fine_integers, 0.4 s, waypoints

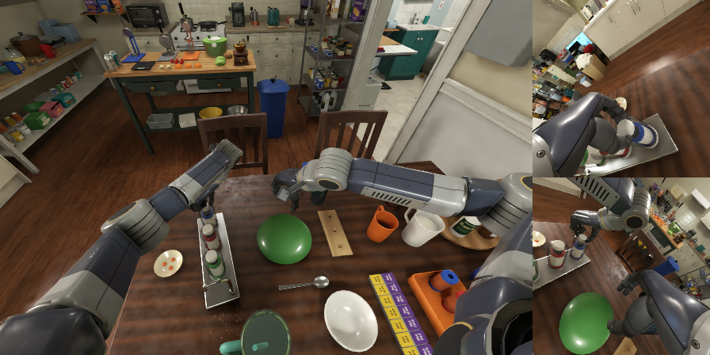R 498 -89 289, 0 0 -100, 86 50 0, 56, tips 16 11 125, 24 83 126, 6 82 126, -10 40 66, -22 39 59. L 579 187 182, 0 0 -100, 34 -94 0, 27, tips 15 -25 125, 24 -67 126, 7 -66 127, -10 -40 66, -22 -39 60. Base. Camera 115 -6 778, 70 -5 -71, -7 -100 0
49756,-8851,28930,15643,27231,54,5617,1557,1138,12461,2430,8266,12609,644,8243,12564,-997,4040,6630,-2151,3888,5940,57949,18689,18210,-30932,-5446,76,2682,1539,-2468,12529,2418,-6657,12642,651,-6642,12677,-1003,-4034,6627,-2153,-3885,5981,0,0,0

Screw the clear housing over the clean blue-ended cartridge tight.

49813,-8842,28915,15470,27322,-23,5612,1557,1100,12461,2425,8337,12607,641,8380,12562,-1000,4041,6637,-2151,3895,5956,58051,18698,18112,-30910,5392,41,912,2009,-6837,10451,2060,-4270,11676,494,-4549,11558,-1001,-4036,6196,-2070,-3936,5579,20,-7,-2
